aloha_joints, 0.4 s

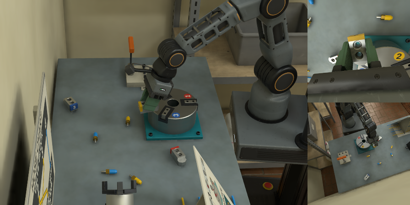R joints -25 11 108 0 39 10, 492 201 138, 33 15 -93, 28 -96 -6, 28. Torso joints 442. Base. Camera 469 1470 1162, 0 -78 -63, -100 -4 5
[-0.437, 0.194, 1.888, -0.004, 0.682, 0.168, 0.30, 0.442, 0.000, 0.000, 0.000]

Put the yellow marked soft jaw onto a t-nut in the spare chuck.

[-0.383, 0.105, 1.990, -0.119, 0.735, 0.698, 0.00, 0.442, 0.000, 0.000, 0.000]
